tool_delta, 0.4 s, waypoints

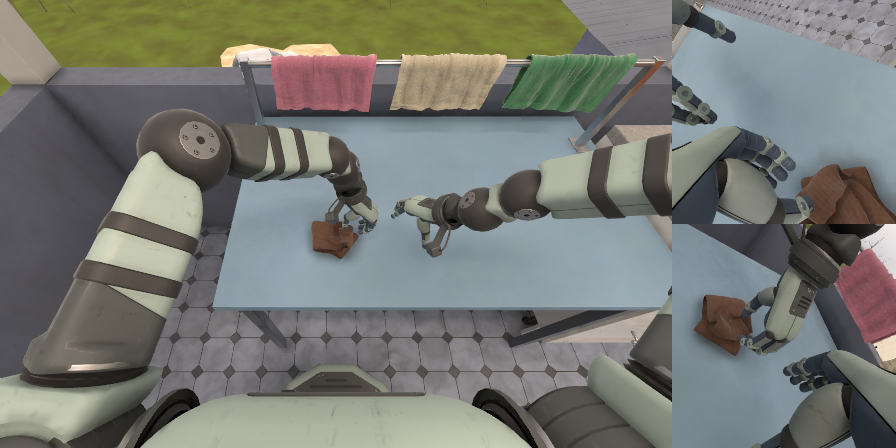R 167 541 332, 0 100 -1, -56 1 83, 81, tips 13 -11 103, 18 89 104, 3 90 106, -11 90 102. L 44 594 367, -33 95 2, -94 -33 4, 27, tips 12 -20 104, 18 -59 105, 3 -59 105, -11 -59 102. Base. Head 0 57. Camera 1477, 0 84 54, 100 0 0

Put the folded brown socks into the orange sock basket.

R500500500t500500500i500500500m500500500r500500500 L500501496503500499500t500500500i500500500m500500500r500500500 B500500500
